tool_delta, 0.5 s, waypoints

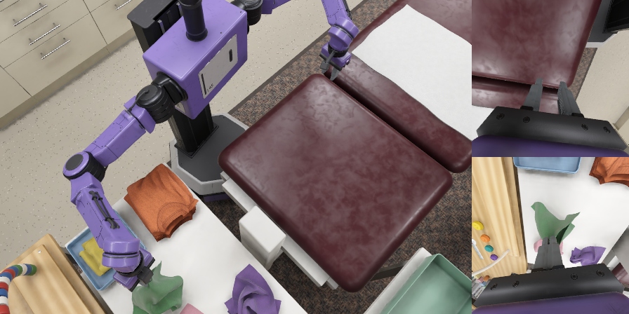R -290 1012 72, 0 97 -23, 50 20 84, 2. L 307 1082 802, 0 100 0, -68 0 73, 32. Base. Camera 2024, -3 92 40, 100 4 0

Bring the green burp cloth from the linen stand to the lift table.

R478533364520487485502 L500500500500500500500 B500500500
